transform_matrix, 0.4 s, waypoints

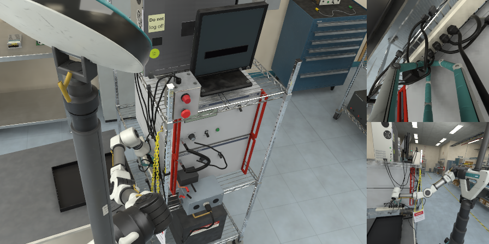R 527 -659 93, -16 -42 -89, -11 -89 44, 10, tips 0 -13 199, 10 5 199, -9 6 199. Base. Camera -455 211 1608, 50 -55 -67, -70 -71 6
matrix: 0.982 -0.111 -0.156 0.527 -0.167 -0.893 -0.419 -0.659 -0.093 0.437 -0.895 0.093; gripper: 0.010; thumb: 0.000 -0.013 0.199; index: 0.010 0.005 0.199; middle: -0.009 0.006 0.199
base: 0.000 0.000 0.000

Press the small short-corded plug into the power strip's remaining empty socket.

matrix: 0.954 -0.300 -0.017 0.529 -0.294 -0.919 -0.264 -0.658 0.063 0.257 -0.964 0.096; gripper: 0.000; thumb: 0.000 -0.002 0.195; index: -0.002 -0.001 0.194; middle: 0.003 -0.002 0.194
